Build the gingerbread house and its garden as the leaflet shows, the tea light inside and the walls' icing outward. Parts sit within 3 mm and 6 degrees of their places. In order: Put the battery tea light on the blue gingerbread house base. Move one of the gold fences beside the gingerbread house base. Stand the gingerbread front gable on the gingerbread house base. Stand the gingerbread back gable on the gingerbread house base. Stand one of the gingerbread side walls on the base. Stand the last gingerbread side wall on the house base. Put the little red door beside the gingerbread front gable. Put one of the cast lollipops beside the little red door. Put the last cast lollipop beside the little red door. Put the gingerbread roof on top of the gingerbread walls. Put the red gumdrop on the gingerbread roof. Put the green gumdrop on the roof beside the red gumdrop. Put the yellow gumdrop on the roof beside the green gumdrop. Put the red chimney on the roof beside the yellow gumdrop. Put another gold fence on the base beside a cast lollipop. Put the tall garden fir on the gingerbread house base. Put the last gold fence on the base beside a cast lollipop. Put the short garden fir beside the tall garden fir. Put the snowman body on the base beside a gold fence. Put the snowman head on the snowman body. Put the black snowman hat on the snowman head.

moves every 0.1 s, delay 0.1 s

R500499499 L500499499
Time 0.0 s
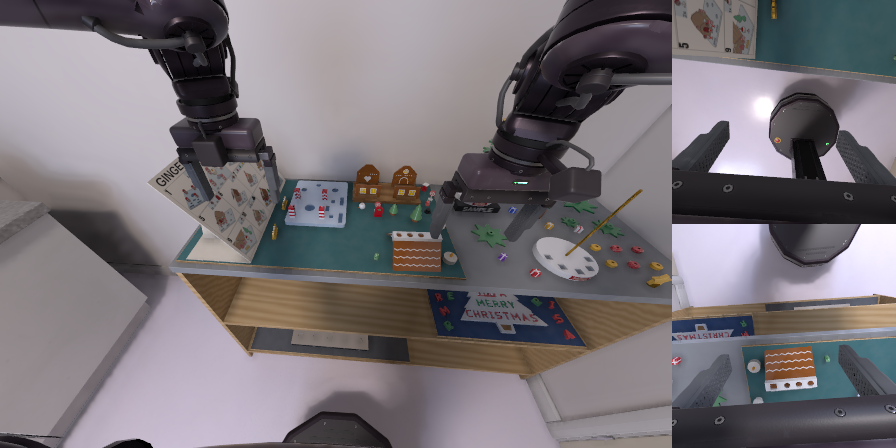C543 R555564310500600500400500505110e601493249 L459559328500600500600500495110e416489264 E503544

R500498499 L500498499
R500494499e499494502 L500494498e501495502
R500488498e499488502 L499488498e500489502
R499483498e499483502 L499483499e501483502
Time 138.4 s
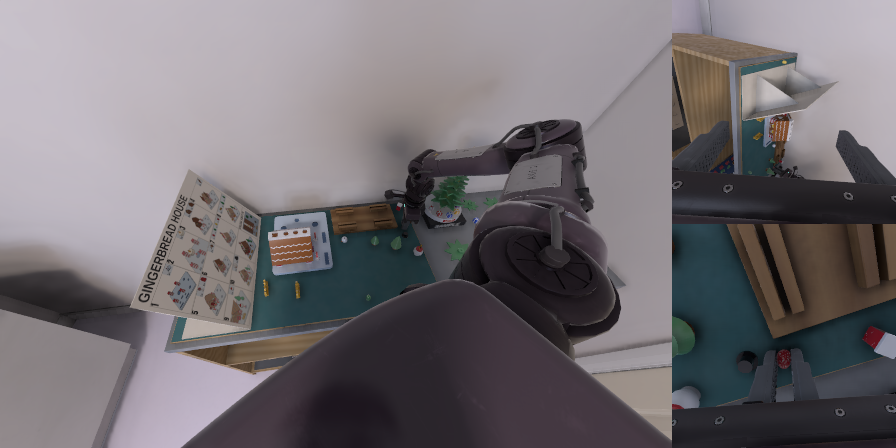C551 R567671382500600500512500599014e587553328 L382586206503550586491414550110e452564125 E462552

R500492499
R499482499
R493471497500500501500
R485464494
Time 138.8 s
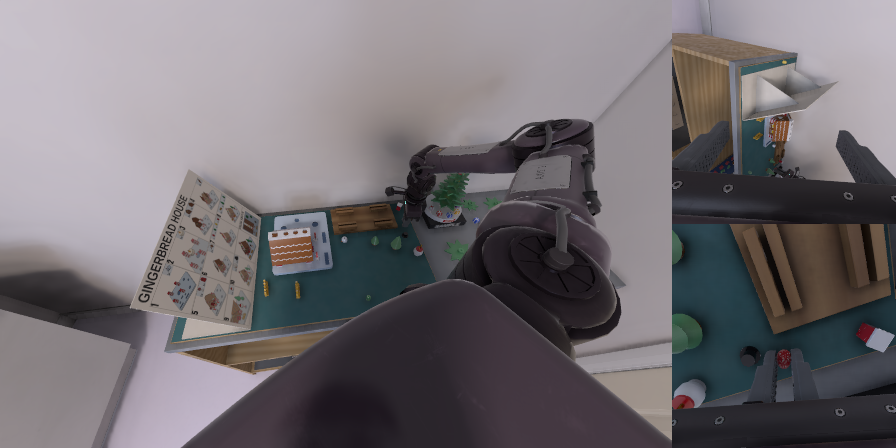C551 R565664381500600500512500599014e590551325 L382586206503550586491414550110e452564125 E462552

R474466491
R463472488
R455478486
R452482485
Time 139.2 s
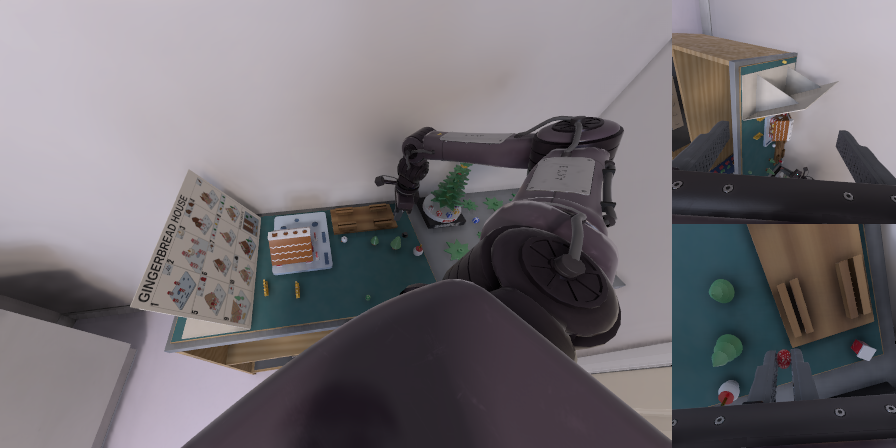C551 R550651377500600500512500599014e591550325 L382586207503550586491414550110e452564125 E462552

R451484484
R452484484
R452483484
R452483485
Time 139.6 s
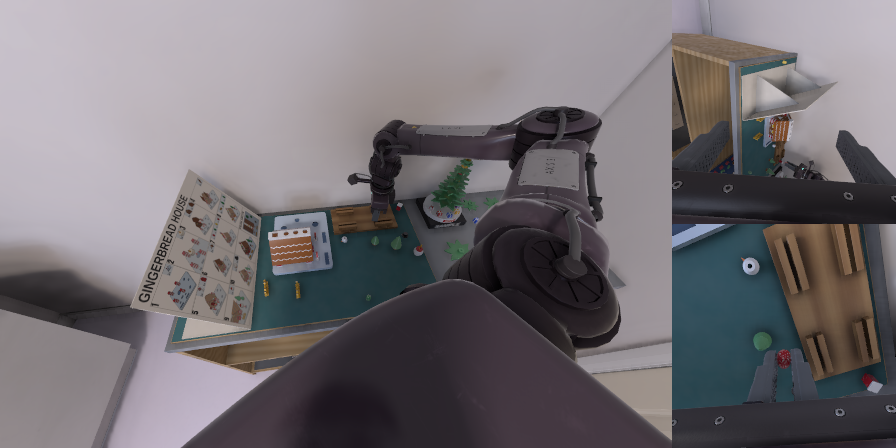C551 R531645371500600500512500599014e587549329 L382586206503550586491414550110e452564125 E462552

R452484485e473492516
R452485484
R452484484500501500500
R453484484e463490514
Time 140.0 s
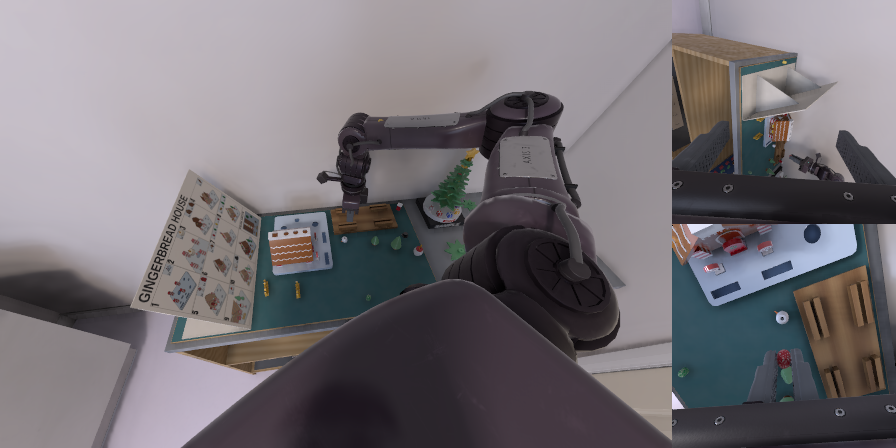C551 R507637364500600500513500599014e572545337 L382586206503550586490414550110e452564125 E462552

R453485484e462483512
R452485485e457482510
R455489486e458486507
R459496487
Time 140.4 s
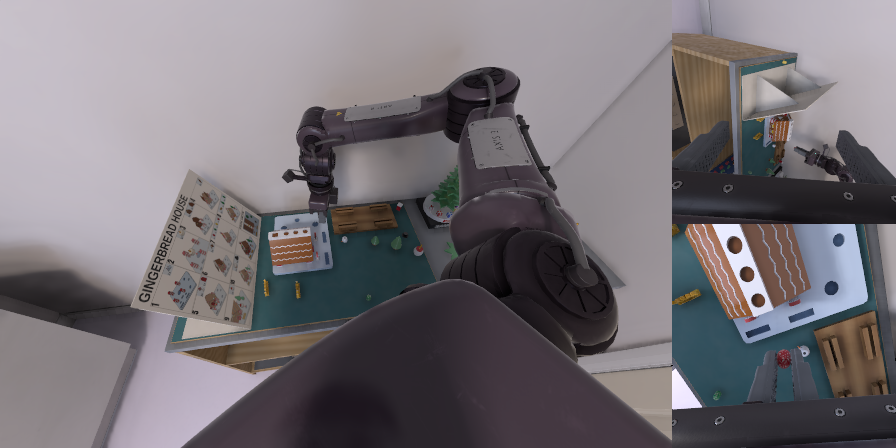C551 R486632357500600500513500599014e554538342 L382586206503550586490414550110e453564125 E462552

R470507490
R482515494
R493517497
R500513499
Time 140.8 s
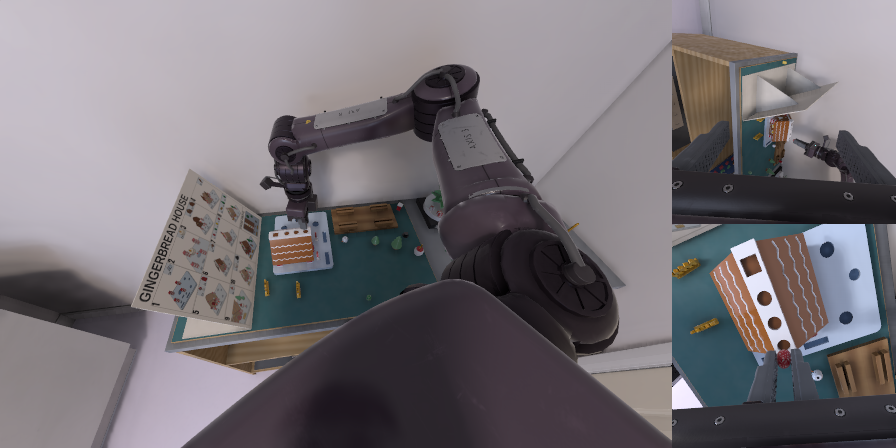C551 R476637354500600500513500599014e544540343 L382586206503550587490414550110e453564125 E462552

hold
R502501500
hold
hold
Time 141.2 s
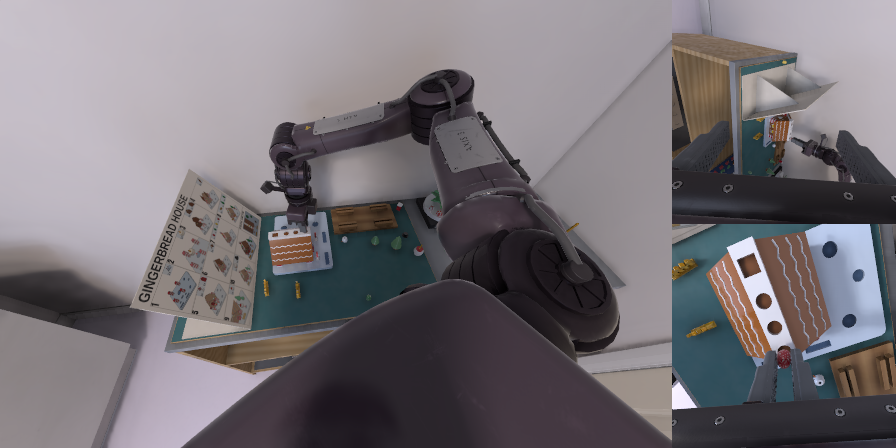C551 R476638354500600500513500599014e544541343 L382585206503550587490414550110e453564125 E462552

hold
hold
R503500500
hold
hold
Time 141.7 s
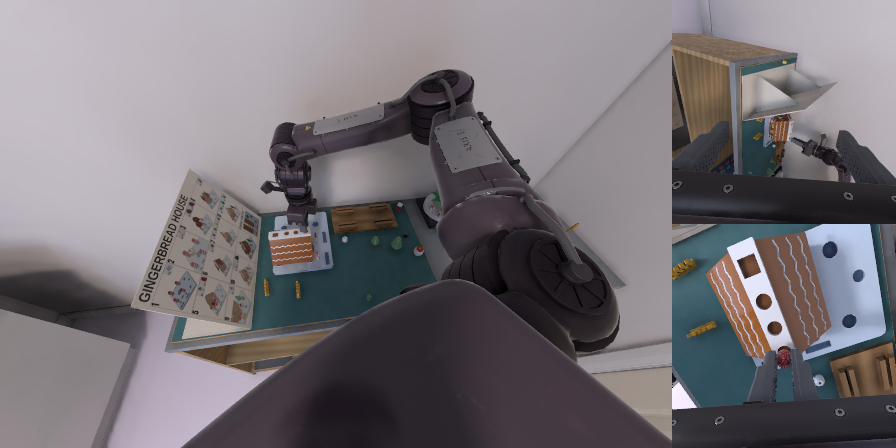C551 R476638354500600500513500599014e544541343 L382586206503550587490414550110e453564125 E462552

hold
R502500500
R501502500
R501503500
R501504500
